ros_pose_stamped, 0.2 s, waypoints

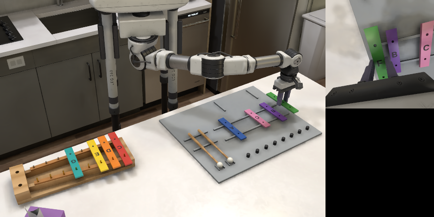R 435 611 62, 1 -1 -100, 39 -92 1, 29. Base. Camera 1746 -129 1041, -80 11 -59, 14 99 0
pose: {position: {x: 0.4348, y: 0.6106, z: 0.0620}, orientation: {x: 0.980, y: 0.197, z: 0.006, w: 0.005}}
gripper: {position: 0.0293}
base: {forward: 0.0000, left: 0.0000, turn_left: 0.000}

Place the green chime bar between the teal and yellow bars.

pose: {position: {x: 0.4354, y: 0.6075, z: 0.0810}, orientation: {x: 0.980, y: 0.197, z: 0.007, w: 0.000}}
gripper: {position: 0.0192}
base: {forward: -0.0001, left: -0.0005, turn_left: 0.000}
